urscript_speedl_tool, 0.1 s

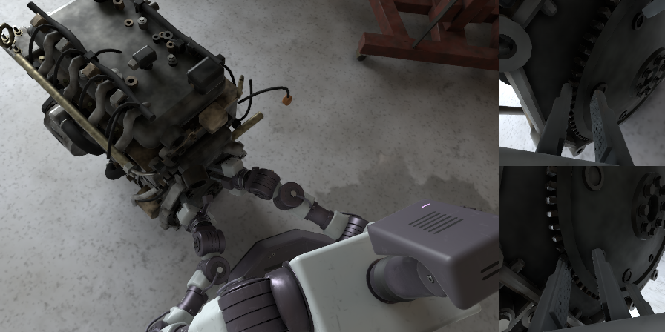R -35 1115 447, -71 59 39, 30 75 -59, 27. L -111 1145 365, -37 55 75, 74 66 -12, 24. Camera 1416, 8 92 39, 100 -8 0

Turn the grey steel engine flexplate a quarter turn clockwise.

speedl(in_tool([0.017, -0.002, -0.002, -0.01, -0.07, 0.09]), a=5) # right
rq_move(254) # right
speedl(in_tool([0.017, -0.002, -0.002, 0.02, -0.09, 0.07]), a=5) # left
rq_move(255) # left
